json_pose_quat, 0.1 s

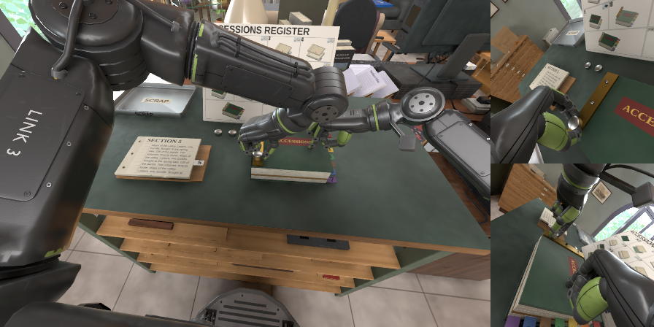R 497 -130 68, 7 35 -93, 19 92 36, 0, tips 21 44 80, 16 52 126, 6 44 75, -10 40 66, -20 34 61. L 442 16 81, 1 1 -100, -37 -93 -1, 18, tips 14 -31 124, 24 -63 125, 6 -65 125, -10 -43 56, -22 -42 51. Base. Head 7 49. Camera 98 7 432, 65 8 -75, 12 -99 0
{"right": {"position": [0.497, -0.130, 0.068], "rotation": [0.019, 0.099, 0.978, 0.181], "gripper": 0.000, "thumb": [0.021, 0.044, 0.080], "index": [0.016, 0.052, 0.126], "middle": [0.006, 0.044, 0.075], "ring": [-0.010, 0.040, 0.066], "little": [-0.020, 0.034, 0.061]}, "left": {"position": [0.442, 0.016, 0.081], "rotation": [0.007, -0.982, 0.189, -0.002], "gripper": 0.018, "thumb": [0.014, -0.031, 0.124], "index": [0.024, -0.063, 0.125], "middle": [0.006, -0.065, 0.125], "ring": [-0.010, -0.043, 0.056], "little": [-0.022, -0.042, 0.051]}, "base": [0.000, 0.000, 0.000], "head": [0.120, 0.852]}

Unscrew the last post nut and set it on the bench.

{"right": {"position": [0.496, -0.131, 0.057], "rotation": [0.015, 0.098, 0.980, 0.171], "index": [0.017, 0.048, 0.125], "middle": [0.006, 0.043, 0.074]}, "left": {"rotation": [0.001, -0.955, 0.297, 0.001], "gripper": 0.023, "thumb": [0.014, -0.029, 0.124], "index": [0.024, -0.067, 0.125], "middle": [0.006, -0.068, 0.125]}}
